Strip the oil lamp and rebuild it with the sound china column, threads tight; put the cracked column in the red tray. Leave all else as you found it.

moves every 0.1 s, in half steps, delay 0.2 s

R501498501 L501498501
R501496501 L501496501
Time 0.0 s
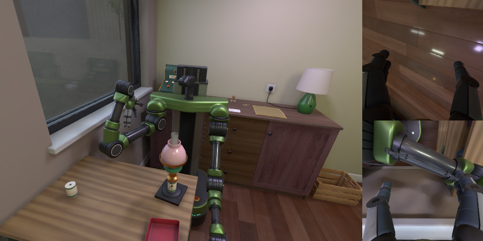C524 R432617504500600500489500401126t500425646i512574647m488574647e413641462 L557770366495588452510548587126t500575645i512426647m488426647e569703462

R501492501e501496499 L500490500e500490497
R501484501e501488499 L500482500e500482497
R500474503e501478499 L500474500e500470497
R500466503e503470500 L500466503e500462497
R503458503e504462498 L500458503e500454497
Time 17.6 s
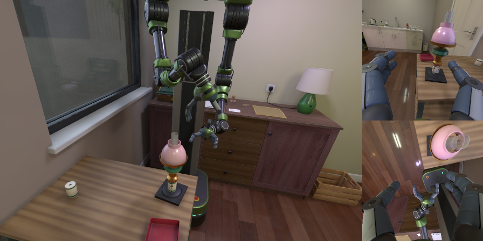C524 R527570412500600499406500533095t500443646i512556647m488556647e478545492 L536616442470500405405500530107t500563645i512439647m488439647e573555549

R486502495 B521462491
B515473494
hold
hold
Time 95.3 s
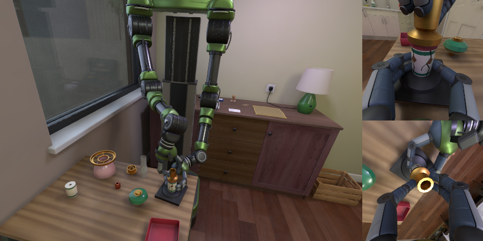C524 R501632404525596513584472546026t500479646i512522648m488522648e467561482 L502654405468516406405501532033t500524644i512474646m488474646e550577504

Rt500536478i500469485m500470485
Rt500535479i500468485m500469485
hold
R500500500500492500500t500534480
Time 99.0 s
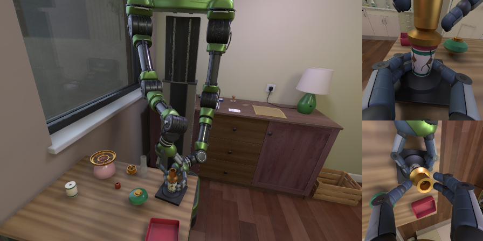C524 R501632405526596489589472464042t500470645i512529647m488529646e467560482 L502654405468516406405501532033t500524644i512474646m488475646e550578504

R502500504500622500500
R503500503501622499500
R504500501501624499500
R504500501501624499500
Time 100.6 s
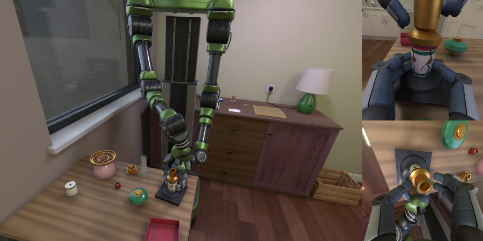C524 R502632404474596511411472536042t500470645i512529647m488529646e466561482 L502654405468516407405501532033t500524644i512474646m488475646e550578504

R498500496500586500500
R500500497500554500500
hold
hold
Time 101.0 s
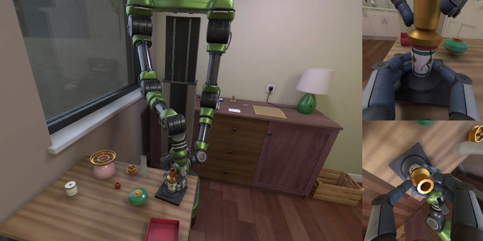C524 R502632403484596523444472578042t500470645i512529647m488529646e466561482 L502654405468516406405501532033t500524644i512474646m488475646e550578504

hold
hold
R499500501499498501500t500508500i500490499m500492500
R500500500499494501500t500512500i500487499m500489500
R501500501500482500500t500512500i500487499m500489500
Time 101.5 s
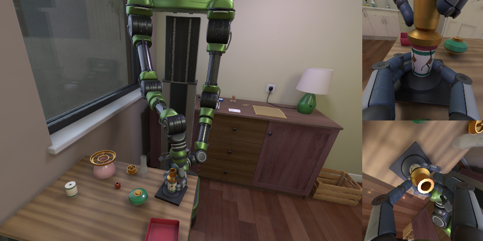C524 R502632403484596523446472579040t500471645i512528647m488528646e467561482 L502654405468516406405501532033t500524644i512474646m488475646e550578504

R501498501500468500500t500504499i500497499m500498499
R503498503500444500500t500516493i500487495m500488495
R503500503500422500500t500529484i500476489m500477490
R502500504500402500500t500535479i500471486m500472487
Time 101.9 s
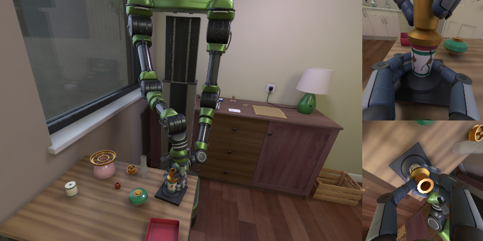C524 R503632404480596519432472568025t500479645i512521647m488522646e467561482 L502654405468516406405501532033t500524644i512474646m488475646e550578504

R500498506501390499500t500529484i500475489m500477490
R500496506501384499500t500525488i500477491m500478492
R497496506501382499500t500528486i500474489m500475490
R497496506500380500500t500532483i500471487m500472488
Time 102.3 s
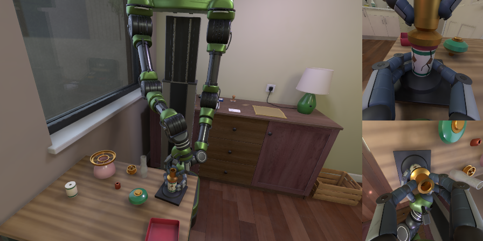C524 R503633404472596503405472512022t500481644i512520646m488521646e466561482 L502654405468516407405501532033t500524644i512474646m488475646e550578504

R496496504500380500500t500533481i500470486m500471487
R496498504500380500500
R494496503501382501500
R493496502501382501500
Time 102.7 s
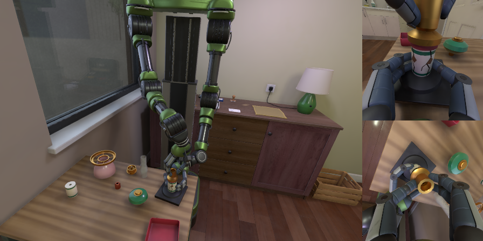C524 R503633405477596485417472451022t500481644i512520646m488521646e466561482 L502654405468516407405501532033t500524644i512474646m488475646e550578504

R492496500500382503500
R493498499499382501500
R493498499499380501500
R493496496500380500500
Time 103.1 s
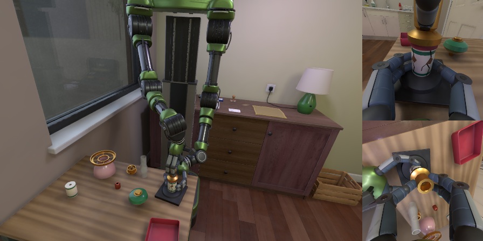C524 R502632405495596473481472406022t500481644i512519646m488520646e467560481 L502654405468516407405501532033t500524644i512474646m488475646e550578504

R493496496499380501500
R494496495499382501500
R495498493499382501500
R495496493499382501500
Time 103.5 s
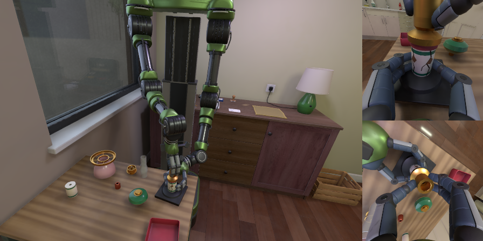C524 R502632405514596476543472414022t500481644i512519646m488520646e467560481 L502654405468516406405501532033t500524644i512474646m488474646e550578504

R497496492497380500500
R498498490497380500500
R500496492497380500500
R501496490497380500500
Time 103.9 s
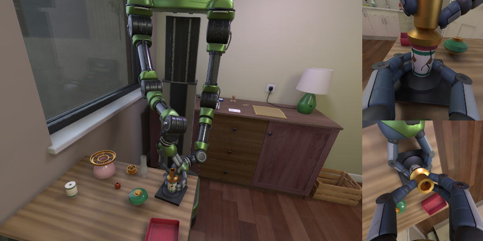C524 R501632405527596492590472466022t500481644i512519646m488520646e467560481 L502654405468516406405501532033t500524644i512474646m488474646e550578504

R502498491497380500500
R504498493497380500500
R504496493496380499500
R505496494497380497500
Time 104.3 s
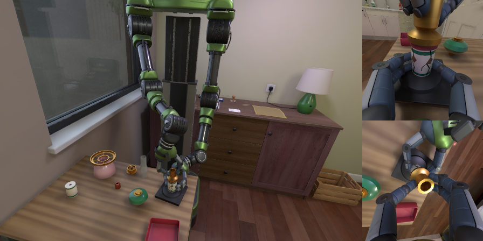C524 R501632404524596515585472545022t500481644i512519646m488520646e467560481 L502654405468516406405501532033t500524644i512474646m488474646e550578504

R507498495499380499500
R507498495499380499500
R507496498499384499500
R507496498499398499500
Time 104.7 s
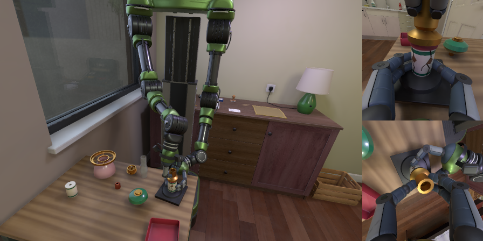C524 R502632404510596526539472588022t500480644i512519646m488520646e467561482 L502654405468516406405501532033t500524644i512474646m488475646e550578504

R506498500499418499500
R503498500500448497500
Rt500531484i500472487m500473488
Ri500471486
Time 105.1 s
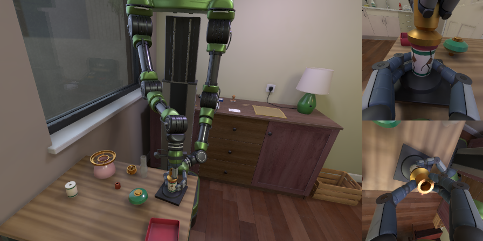C524 R502632403494596527482472594022t500481644i512519646m488520646e467561483 L502654405468516406405501532033t500524644i512474646m488475646e550578504

Rt500527487i500475489m500477490
Rt500523490i500478491m500480492
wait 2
R501498499500502500500t500512496i500488496m500489497
R500498500500506500500t500501500i500499500m500499500
R499498499500524500500t500499500i500501500m500501500
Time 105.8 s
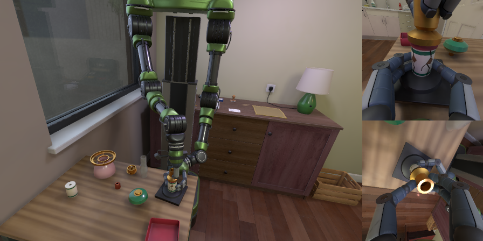C524 R502632404493596527477473593022t500480644i512520646m488520646e466561483 L502654405468516406405501532033t500524644i512474646m488475646e550578504

R497498500500546500500t500498500i500502500m500502500
R496500499500578500500t500497499i500503499m500503499
R494500500500602500500t500494500i500507500m500505500
R493500502501618501500t500492501i500507500m500506500
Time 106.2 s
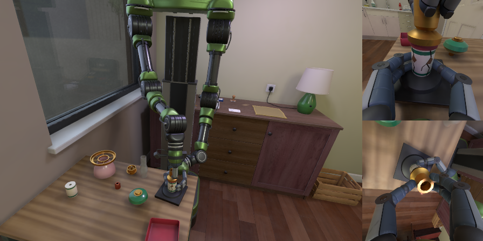C524 R502632403499596527495473596028t500477644i512522647m488523646e467561483 L502654405468516406405501532033t500524644i512474646m488475646e550578504

R494500503500622500500t500495501m500504500
R494500503500624500500i500502500m500502500
R496500504500624500500
R496500504501624501500
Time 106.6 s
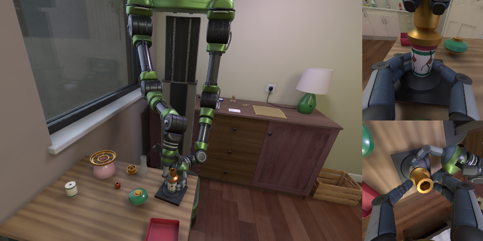C524 R502632404518596522560472575041t500471645i512529646m488528646e467561482 L502654405468516406405501532033t500524644i512474646m488475646e550578504

R499500504501624501500
R499500504500624500500
R500500506500624500500
R500500506500624500500
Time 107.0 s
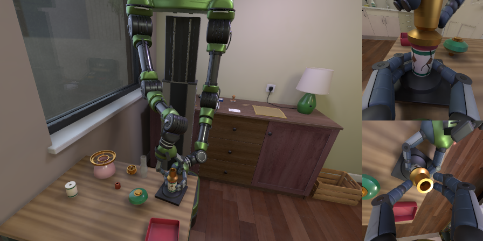C524 R501632404528596503595472511041t500471645i512529646m488528646e467560482 L502654405468516406405501532033t500524644i512474646m488475646e550578504

R502500504501624501500
R502500504501624501500
R502500504500624500500
R503500503501624499500
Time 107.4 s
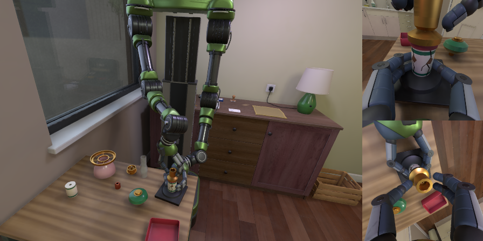C524 R502632405523596484580472448041t500471645i512529646m488528646e467560481 L502654405468516406405501532033t500524644i512474646m488475646e550578504

R503500503501624499500
R503500500501624499500
R503500500500624500500
R504500498500624500500
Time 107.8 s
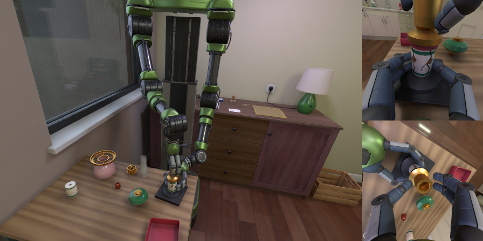C524 R502632405503596472511472405041t500471645i512529646m488528646e467560481 L502654405468516406405501532033t500524644i512474646m488475646e550578504

R504500498500624500500
R504500498501624499500
R503500497501624499500
R501500496501624499500
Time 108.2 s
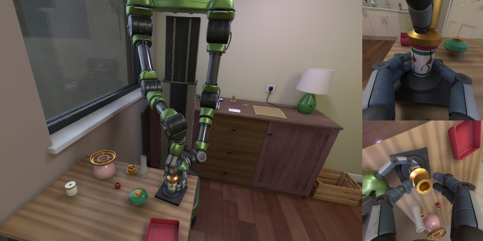C524 R503632405482596478440472425041t500471645i512529646m488528646e467560481 L502654405468516406405501532033t500524644i512474646m488475646e550578504

R501500496500624500500
R500500494499624499500
R498500496499624499500
R497500494499624499500
